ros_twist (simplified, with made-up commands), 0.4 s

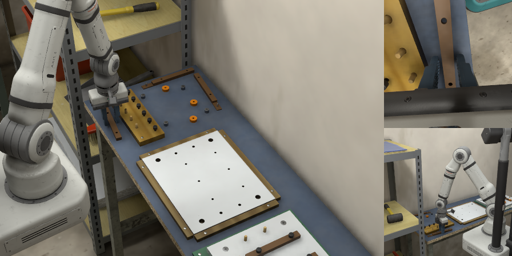R 379 188 15, 0 0 -100, -98 21 0, 26. Base. Camera -238 -1203 1344, 41 62 -67, 84 -55 0

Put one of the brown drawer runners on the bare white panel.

twist: {linear: {x: 0.001, y: 0.000, z: -0.001}, angular: {x: 0.01, y: 0.02, z: 0.00}}
gripper: {position: 0.000}
cmd_vel: {linear: {x: 0.000, y: 0.000}, angular: {z: 0.000}}
